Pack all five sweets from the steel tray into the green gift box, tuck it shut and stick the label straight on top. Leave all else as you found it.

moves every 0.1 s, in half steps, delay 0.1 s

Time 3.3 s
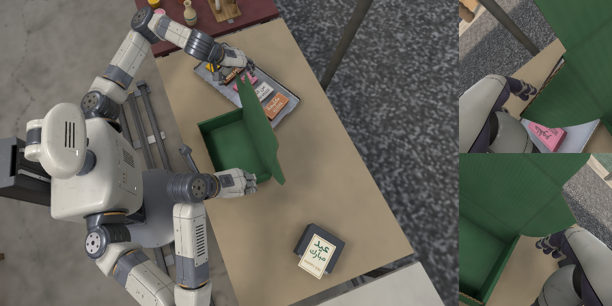C571 R492704293500600500594500534096t515488623i521606624m504606625r487607622l472604602e469685206 L496711390500600500406500466096t515512623i524395624m506394625r490460566l478461560e418696436

hold
L502500499
hold
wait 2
R500502500504502502500
R500504500506506506500
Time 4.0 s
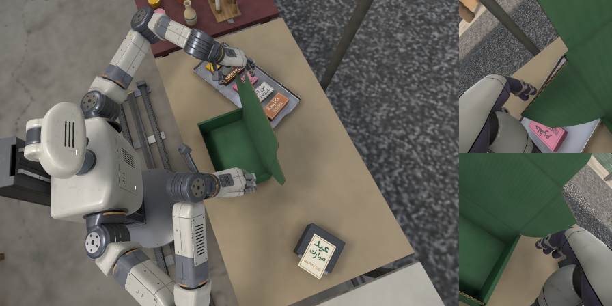C571 R492704293500600500594500534096t515488623i521606624m504606625r487607622l472604602e469685205 L496711390500600500406500466096t515512623i524395624m506394625r490460566l478461560e418696436

R502506499512510511500
R503508498518514514500
R502510496524518520500e498532482
R501510494528524525500e499540479
R503510493534530531500e495542477
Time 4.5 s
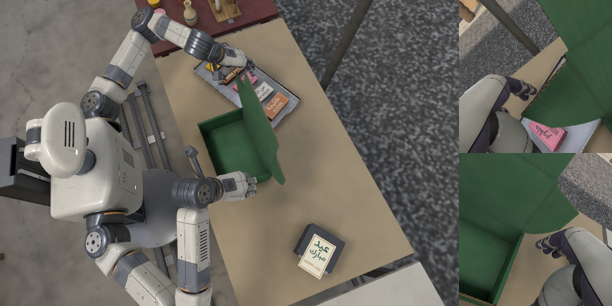C571 R492706293489598515597508524096t515488623i521606624m504606625r487607622l472604602e469691202 L496711390500600500406500466096t515512623i524395624m506394625r490460566l478461560e418696436

R506512491538536535500e489546471
R509510487541540538500e485548469
R513510483542544544500e483552468
R516508476545550552500e476550466
R519508469547556556500e469550463
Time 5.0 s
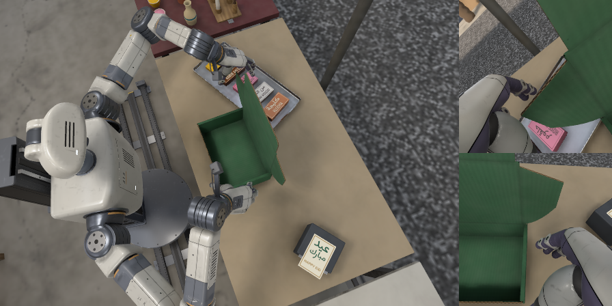C571 R493708291470579553593536499096t515488623i521606624m504606625r487607622l472604602e465703194 L496711390500600500406500466096t515512623i524395624m506394625r490460566l478461560e418696436

R522506463547562560500e461550456
R524504456547564563500e456548457 Le500498500
R528504447547568567500e450548458
R532504438545570571500e446540459
R535506428545574576500e437530457
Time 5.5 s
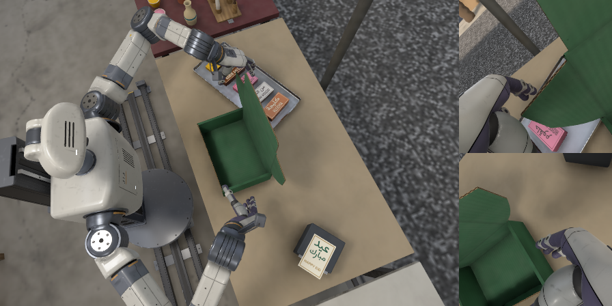C571 R500707282480534592553583481096t515488623i521606624m504606625r487607622l472604602e453715184 L496711390500600500406500466096t515512623i524395624m506394625r490460566l478461560e418696436

R535504421543576579500e433520457
R532502416542576582500e428510458
R529502411542576582500e430502464
R526502410539574581500e428494465
R523500410541574583500e432478472
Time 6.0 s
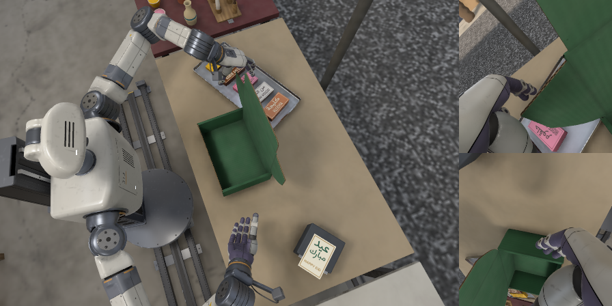C571 R510706262534501594479598506096t515488623i521606624m504606625r487607622l472604602e436716174 L496711390500600500406500466096t515512623i524395624m506394625r490460566l478461560e418696436

R518494413539570581500e435466475
R514490418539568581500e440456479
R511484427538566580500e447450484
R509480440537564578500e456442490 Le499498498
R510474451538560575500e465436496
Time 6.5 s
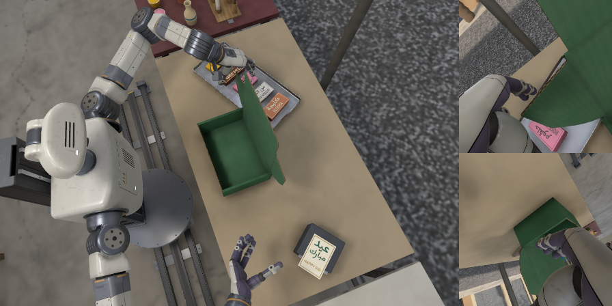C571 R516705240577516561442556559096t515488623i521606624m504606625r487607622l472604602e422706169 L496711390500600500406500466096t515512623i524395624m506394625r490460566l478461560e418696436

R509472466538556575500e475432502
R509466480539552573500e484426508
R511464495537546566500
R513464509535542563500
R516464521536538560500e513436520
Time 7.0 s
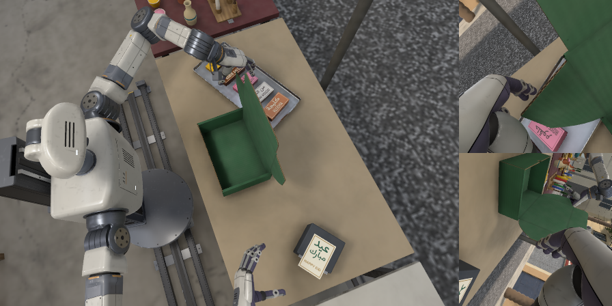C571 R519698233578551536460498591096t515488623i521606624m504606625r487607622l472604602e418687171 L496711390500600500406500466096t515512623i524395624m506394625r490460566l478461560e418696436

R517466534533534557500e518446522
R519468542534530554500e525450525
R518472548533526552500e526452526
R519474552531524549500e531458527
R516478556527520547500e531464527
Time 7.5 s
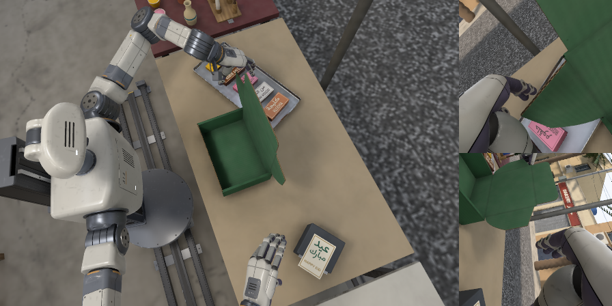C571 R522691243556575535495460592096t515488623i521606624m504606625r487607622l472604602e424674177 L496711390500600500406500466096t515512623i524395624m506394625r490460566l478461560e418696436

R516482556525518543500e531468527
R515486554525514539500e530474526
R515488550521512534500e528480522
R513490546518510529500e527484521
R511494540515508524500e521486518
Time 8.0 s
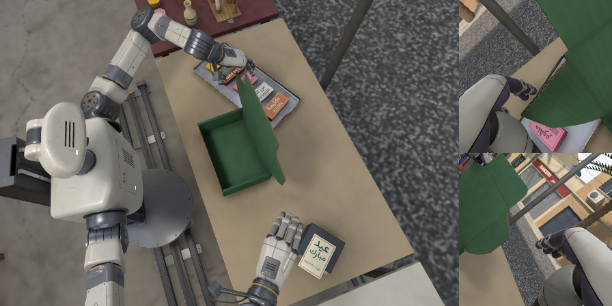C571 R525687255535583544521447582096t515488623i521606624m504606625r487607622l472604602e431669183 L496711390500600500406500466096t515512623i524395624m506394625r490460566l478461560e418696436

R509496532513506520500e518490514
R506496525510504515500e514494510
R502498515506504510500e509498506
R500498507e504500502
R499500503
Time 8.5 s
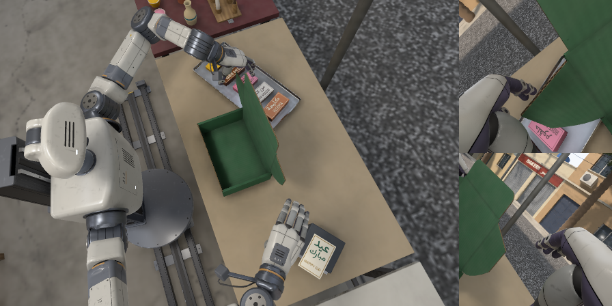C571 R526686263524583551535444575096t515488623i521606624m504606625r487607622l472604602e435666186 L496711390500600500406500466096t515512623i524395624m506394625r490460566l478461560e418696436

R500500500
hold
hold
L490504518499498498500t500495501i500507501m500506500
L479508534496496498500t500488501i500515501m500512500
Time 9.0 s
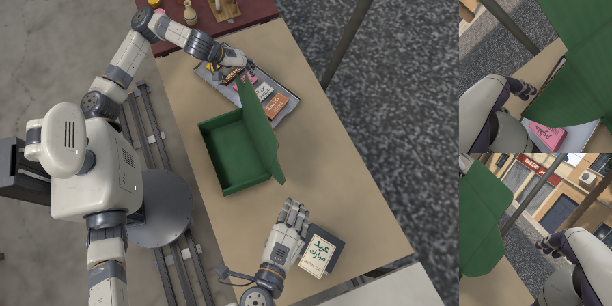C571 R526686263524583551535444575096t515488623i521606624m504606625r487607622l472604602e435666186 L496712391501600500406500466096t515511623i524396625m506395625r490460566l478461560e417697436

L458510543491488496500t500488501i500514501m500512500
L439508531485482495500t500487500i500511500m500512500
L429502493479476492500t500488500i500511500m500512500
L430496452476474492500t500487500i500511500m500512500
L437492431477472491500t500487500i500511500m501512500
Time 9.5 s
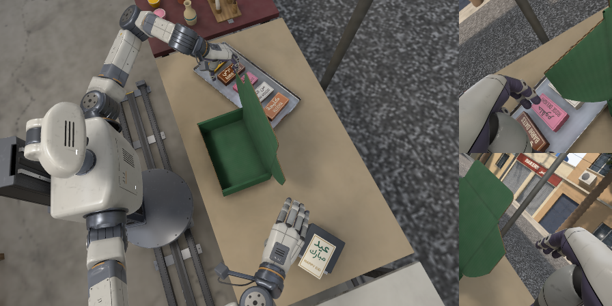C571 R526686264524583551535444575096t515488623i521606624m504606625r487607622l472604602e435666186 L484713394506599488412500453064t515493624i524416626m506413625r490460566l478461560e406700442

L442492430480474494500t500489500i500511500m501512500
L455494443482480495500t500490500i500505500m500511500
L468496461488486496500t500498500i500505500m500505500
L483498480t500498500m500503500
hold
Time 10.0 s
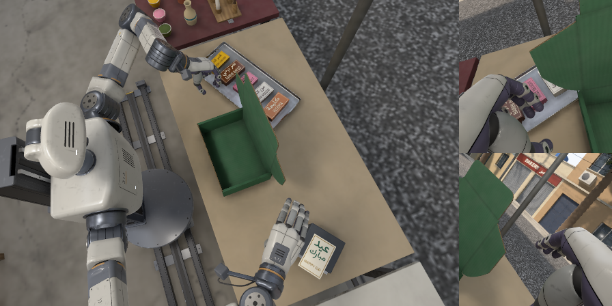C571 R526686264524583551535444575096t515488623i521606624m504606625r487607622l472604602e435666186 L473711380516596476421498438037t515480624i524427626m506428625r490460566l478461560e405698442

L500500500498500501500t500491499i499505499m500505499r500499498l501500498
Lt500498500i500502500m500502500r500499500l501500500
Lt500499500i500499500m500499500
L501500497m500498500r500500501l500500501
L500502493497500502500
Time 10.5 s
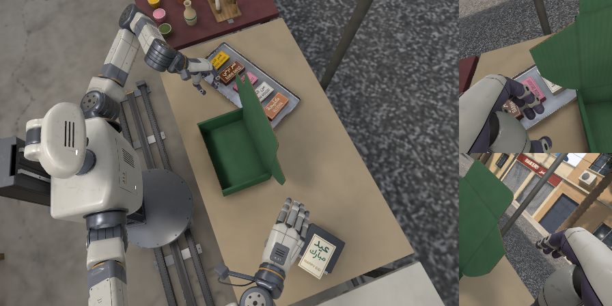C571 R526686264524583551535444575096t515488623i521606624m504606625r487607622l472604602e435666186 L472711380515596476422497438033t515477624i524429626m507429625r490460566l479461560e406698441

L498506482490500504500e497494502
L496510472483502506500e496492500
L493510459475502506500e499494498
L489512445467500511500e505496497
L483514432460498516500e506498498
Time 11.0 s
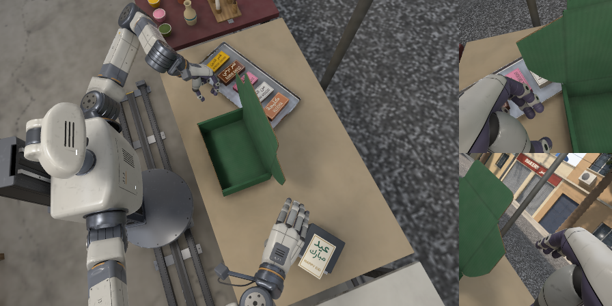C571 R526686264524583551535444575096t515488623i521606624m504606625r487607622l472604602e435666186 L471713371510591460422483440033t515477624i524429626m507429625r490460566l479461560e406697441

L478512424452496521500e503496498
L472508414445492525500e503496498
L466500408439488534500e505494497
L461494404434484542500e507494496
L457482402429478552500e507494496
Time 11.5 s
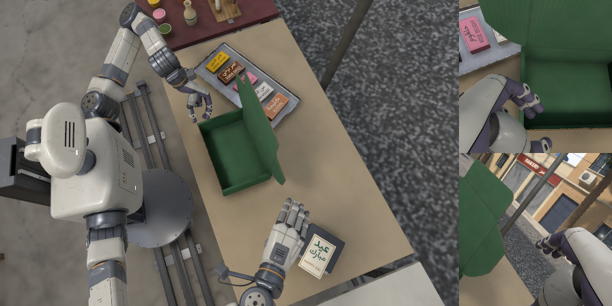C571 R526686264524583551535444575096t515488623i521606624m504606625r487607622l472604602e435666186 L463714348496563423436439453033t515477624i524429626m507429625r490460566l479461560e408696440

L455472403427472560500e507496496
L459460408426468570500e505494497
L466448415428464581500e508492495
L475440423428460592500e508492495
L490436435432456602500e508492495
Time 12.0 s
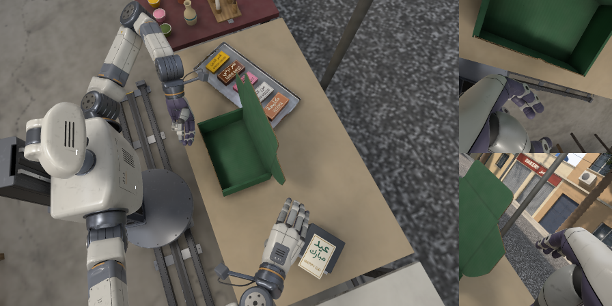C571 R526686264524583551535444575096t515488623i521606624m504606625r487607622l472604602e435666186 L455703327500510400490401490033t515477624i524429626m507429625r490460566l479461560e409694439

L504434446434452610500e507492496
L519436459437452618500e508494495
R500500500 L533446470441452624500e508494495
L549458481444454629500e508492495
L560472490447454630500e508494495
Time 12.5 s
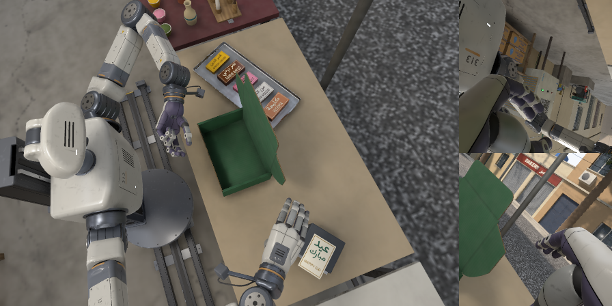C571 R526686264524583551535444575096t515488623i521606624m504606625r487607622l472604602e435666186 L462686315555484418570454555033t515477624i524429626m507429625r490460566l479461560e412691438

L567488501450454631500e507494496
L568506507452454630500
L567522512455456628500
L563536517458456621500
L556546521460456617500
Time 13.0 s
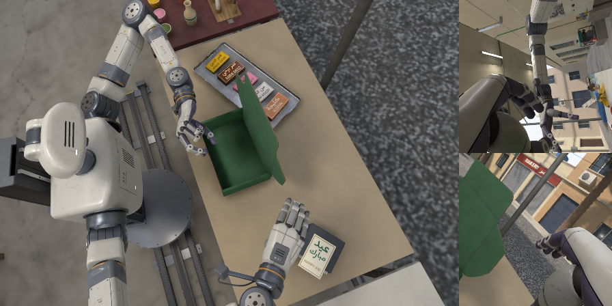C571 R526686264524583551535444575096t515488623i521606624m504606625r487607622l472604602e435666186 L479690318575534443536552578033t515477624i524429626m507429625r490460566l479461560e414689436

L544556522464458608500
L535562523469458600500
L528562522470460592500
L519560523475462584500
L512560523479464575500
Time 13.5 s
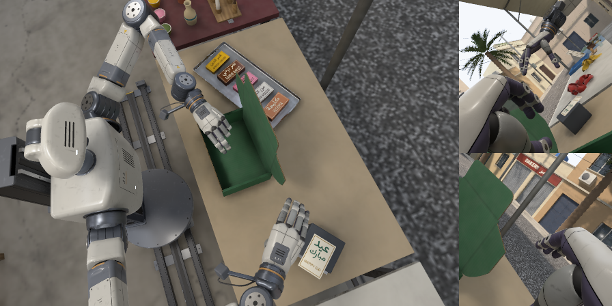C571 R526686264524583551535444575096t515488623i521606624m504606625r487607622l472604602e435666186 L487707324545573449454568557033t515477624i524429626m507429625r490460566l479461560e415687435

L506554520484468564500
L503548517486470553500e503496498
L501538513490476544500e504492495
L497530511492482533500e501494497
L497520507495488522500e502496496
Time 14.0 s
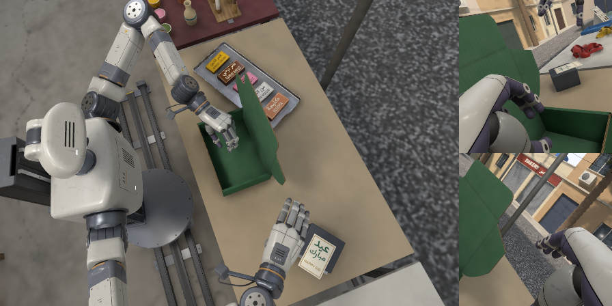C571 R526686264524583551535444575096t515488623i521606624m504606625r487607622l472604602e435666186 L487718328523582447419546536033t515477624i524429626m507429625r490460566l479461560e415686435

L498512504499492513500
L498504501499496506500
hold
hold
hold
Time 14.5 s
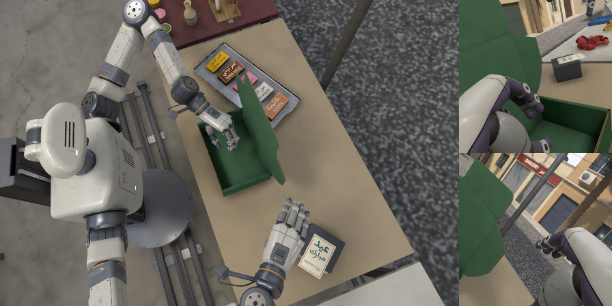C571 R526686264524583551535444575096t515488623i521606624m504606625r487607622l472604602e435666186 L486720329519582447414540531033t515477624i524429626m507429625r490460566l479461560e415686435

R500500496501502497500 L499500491504494502500
R501500490498504494500 L497500481509488506500
R501498483501506490500 L493500467513478513500
R503498479500506486500 L492500458517472515500
R505496473501508483500 L493502455520468516500
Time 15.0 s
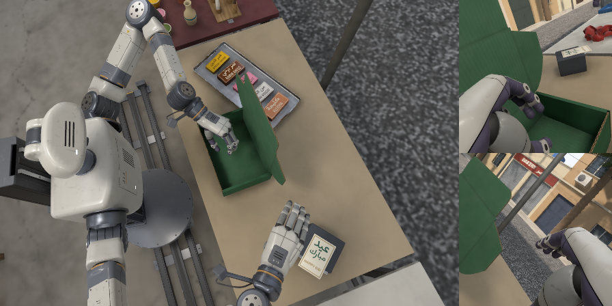C571 R527686261531581550534442574096t515488623i521606624m504606625r487607622l472604602e433668184 L485720324519588456407531522033t515477624i524429626m507429625r490460566l479461560e423680428

R504498469500512481500 L492502453520468516500e557428414
R503498467499512479500 L492504453521466518500
R501496468498512478500 L492504453521466518500
R503496467501512478500 L493504455521466518500
R504498469501512478500 L493506455521468518500
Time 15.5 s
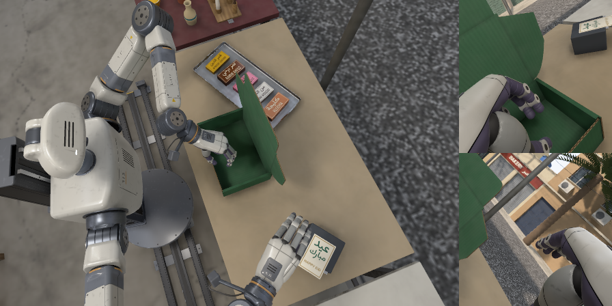C571 R528685253550574546531436571096t515488623i521606624m504606625r487607622l472604602e427674178 L483721313515596477401515498033t515477624i524429626m507429625r490460566l479461560e436664405

R504498469499512479500 L493508455520468516500
R505498471499510479500 L494510457520468516500e524462388
R505498473499508484500 L495512458518468517500e518472394
R503500479500508486500 L495516463518470517500
R502498485500506488500 L497520473514476515500
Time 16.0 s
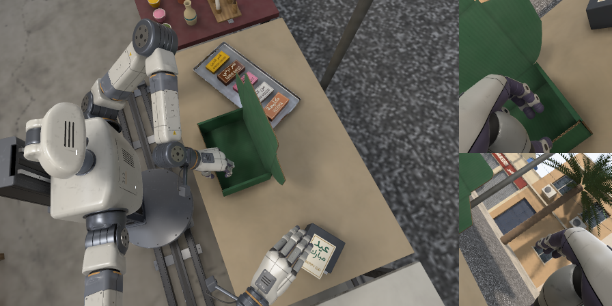C571 R530684246563566541526432569096t515488623i521606624m504606625r487607622l472604602e423681174 L481724304506600494403504474033t515477624i524429626m507429625r490460566l479461560e441656383

R501498490500504493500 L499518484510484508500
R500500496500502496500 L498512494505492504500
R500500500 L499506498
hold
L501500502500500500500
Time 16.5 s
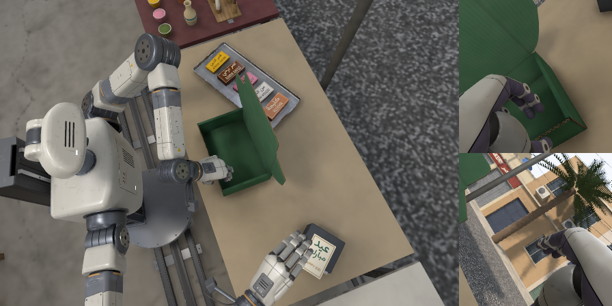C571 R530684244568562539524431568096t515488623i521606624m504606625r487607622l472604602e422684173 L481727301500600500406500465033t515477624i524429626m507429625r490460566l479461560e444656372

hold
L500510500
L500530500
L501550497
L502560496
L504556491
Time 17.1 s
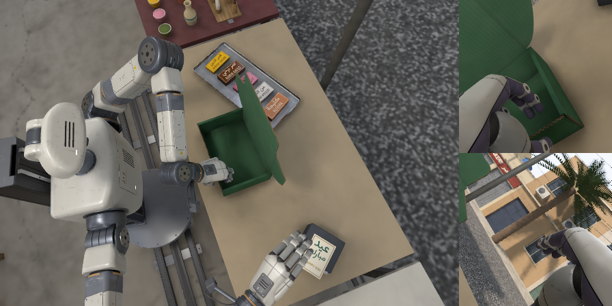C571 R530684245567562539525431568096t515488623i521606624m504606625r487607622l472604602e422684173 L481735301500600500406500465033t515477624i524429626m507429625r490460566l479461560e447659370

L504548488e528538485
L504532488e526538493
L503516493
hold
hold
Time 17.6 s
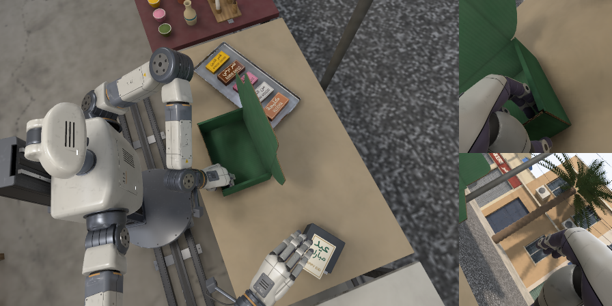C571 R531684245567562539525431568096t515488623i521606624m504606625r487607622l472604602e422684173 L482742299500600500406500465033t515477624i524429626m507429625r490460566l479461560e451666368

Lt500495500i500506500m500504500
hold
Lt500495500i500506500m500504500
Lt500496500i500506500m500504500
Lt500496500i500506500m500504500
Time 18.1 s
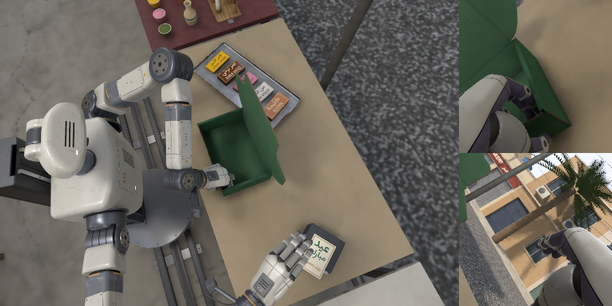C571 R530684244567562539525431568096t515488623i521606624m504606625r487607622l472604602e422684173 L482742299500600500406500465022t515472624i524436626m506434625r490460566l479461560e451666368

Lt500496500i500506500m500504500
Lt500496500i500506500m500504500
Lt500496500i500506499m500504500
Lt500496500i500506499m500504500
Lt500496500i500506500m500504500
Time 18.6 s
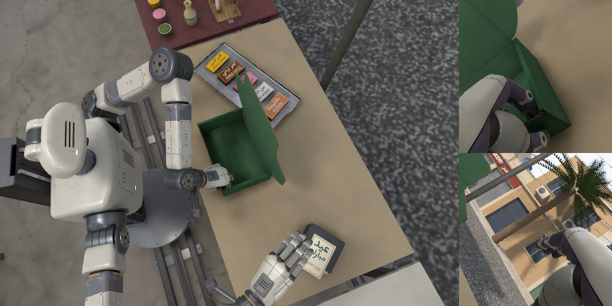C571 R530684244567562539525431568096t515488623i521606624m504606625r487607622l472604602e422684173 L482742299500600500406500465008t515466624i524445625m506440625r490460566l479461560e451666368

Lt500496500m500505500
Lt500496500i500503500m500505500
Li500500499m500505500
Lt500501500m500505500
Lt500494498i499505498m500501499l500500499
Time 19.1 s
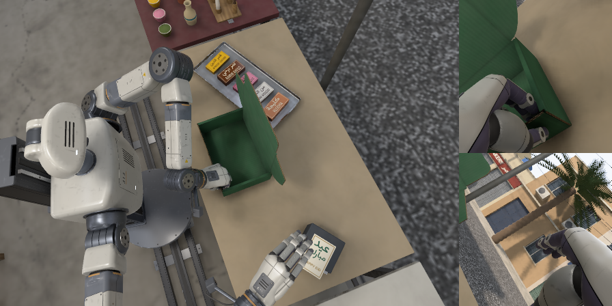C571 R530684244567562539524431568096t515488623i521606624m504606625r487607622l472604602e422684173 L482742299500600500406500465001t515463625i524447625m507447625r490460566l479461560e451666368

Lt501484494i497510497m499505497r500500497l500500497
Lt502475489i496514495m499508494
Lt503475489m499509495r500500497l501500497
L498500497500502500500i496514494m499509495r500500497l501499497
L492498491500508500500e506510501
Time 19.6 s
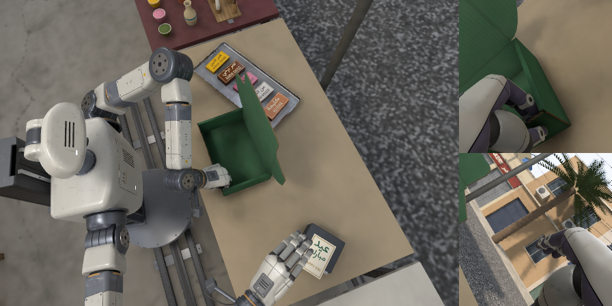C571 R530684244567562539524431568096t515488623i521606624m504606625r487607622l472604602e422684173 L482742299500600500406500465000t515461624i524449626m506448624r490460562l479461556e451666368

L486496481500514500500r500500497l501499498e512522504
L480498475500522500500r500500497l500500498e519532507
L475500471500530500500e520538509
L469500473500536500500m500508496r500499497l500500498e515532512
L469500477500538500500
